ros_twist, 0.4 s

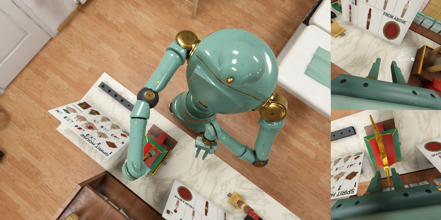R 607 -76 1163, 1 0 -100, 0 100 0, 30. L 394 165 1004, 69 25 -68, 34 -94 0, 30. Base. Camera 449 -44 2166, -12 -10 -99, -61 79 0

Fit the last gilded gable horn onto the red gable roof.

right_twist: {linear: {x: -0.075, y: -0.166, z: 0.029}, angular: {x: 0.00, y: 0.00, z: 0.00}}
right_gripper: {position: 0.030}
left_twist: {linear: {x: 0.000, y: 0.001, z: 0.000}, angular: {x: 0.00, y: 0.00, z: 0.00}}
left_gripper: {position: 0.030}
cmd_vel: {linear: {x: 0.000, y: 0.000}, angular: {z: 0.000}}
